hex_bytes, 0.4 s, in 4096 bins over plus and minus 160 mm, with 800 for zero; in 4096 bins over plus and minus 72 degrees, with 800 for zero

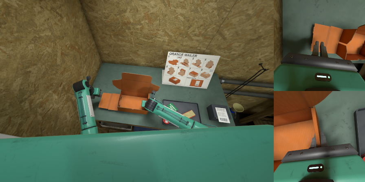R 89 813 388, -1 88 47, 99 7 -11, 9. L -293 730 418, 20 95 25, 98 -18 -10, 6. Base. Head -3 58. Camera 852, 0 85 53, 100 0 0

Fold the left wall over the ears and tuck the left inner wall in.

842AD883280380B825FFF87D85B9157027857EDFFF800800800800800
